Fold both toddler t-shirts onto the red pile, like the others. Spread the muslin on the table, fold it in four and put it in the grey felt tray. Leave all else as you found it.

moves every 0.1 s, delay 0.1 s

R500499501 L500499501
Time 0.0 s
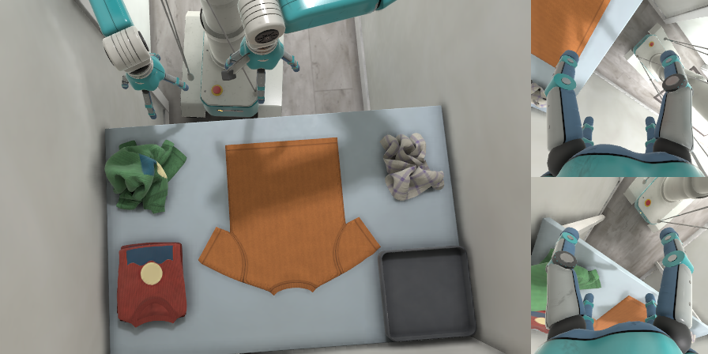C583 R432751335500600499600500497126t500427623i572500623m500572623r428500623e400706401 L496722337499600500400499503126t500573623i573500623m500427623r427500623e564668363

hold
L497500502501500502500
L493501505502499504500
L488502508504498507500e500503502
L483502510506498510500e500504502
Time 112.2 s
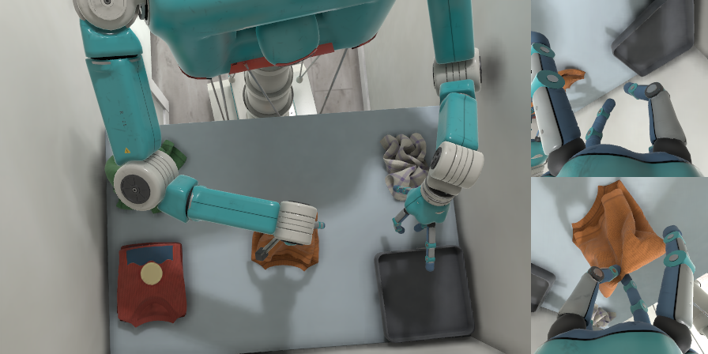C583 R513746253500600500500500600000t500494623i576500622m500508625r425500622e443698273 L576728251489586449598518509022t500517623i596500609m500482623r404500609e603721335

R500478501e499478499 L499478501e506476500
R499479501e499479499 L499479501e506476500
R500480501e499479500 L502479501e507476500
R502499502e500501500 L502501502
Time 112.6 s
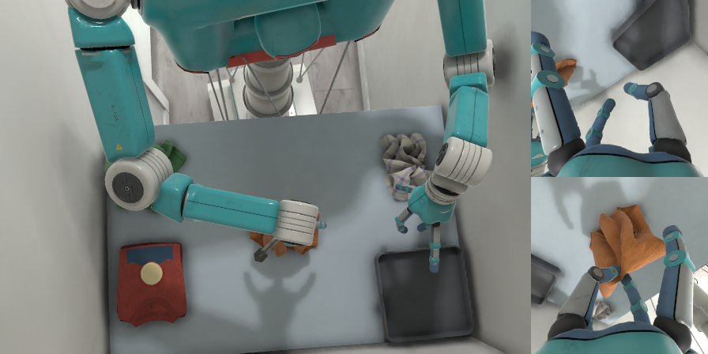C583 R512739252500600500500500600000t500494623i576500622m500508625r425500622e443691273 L574721250489585449598518509022t500517623i596500609m500482623r404500609e605714335

L501499502500500501500
hold
hold
hold
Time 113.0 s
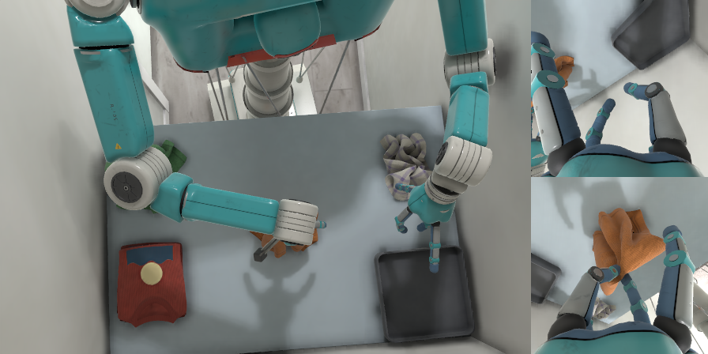C583 R512738253500600500500500600000t500494623i576500622m500508625r425500622e443691272 L574721251489585449598518509022t500517623i596500609m500482623r404500609e604714335

hold
hold
hold
hold
hold
hold
hold
hold
hold
R502499500
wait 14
Le489506500
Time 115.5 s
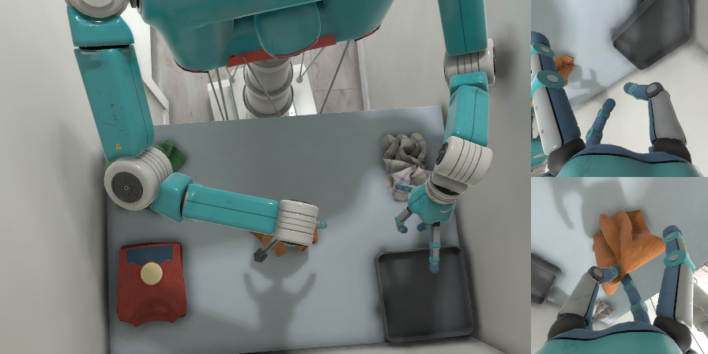C583 R512738253500600500500500600000t500494623i576500622m500508625r425500622e443691272 L574721251489585449598518509022t500517623i596500609m500482623r404500609e604714335

L502499500e476512500
R500498501 Le469513500
L498498501e468512500
Le468510499
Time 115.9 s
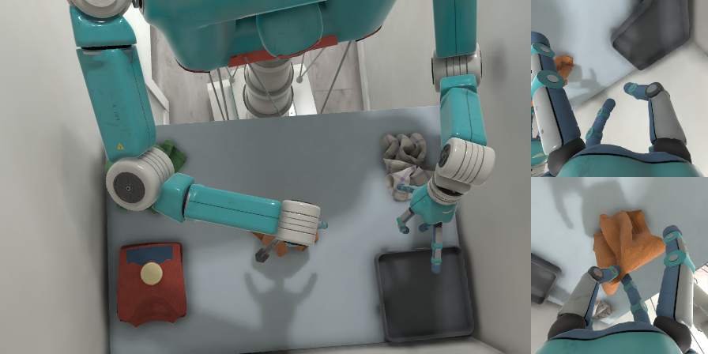C583 R512738252500600500500500600000t500494623i576500622m500508625r425500622e443691272 L575721250488585449598519509022t500517623i596500609m500482623r404500609e593719334

Le471508499
hold
L499498501
hold
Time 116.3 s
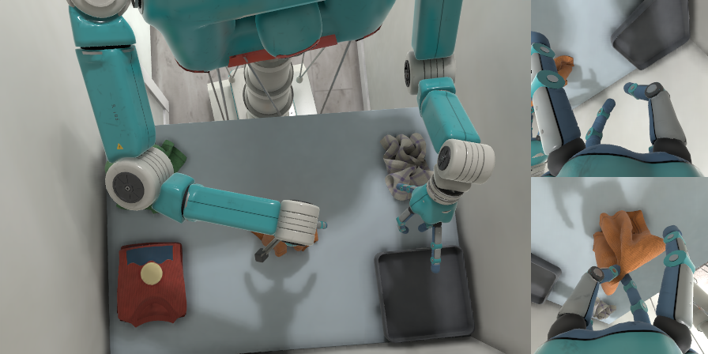C583 R512738252500600500500500600000t500494623i576500622m500508625r425500622e443691272 L575721251488586449598519509022t500517623i596500609m500482623r404500609e585721334

hold
hold
hold
hold
hold
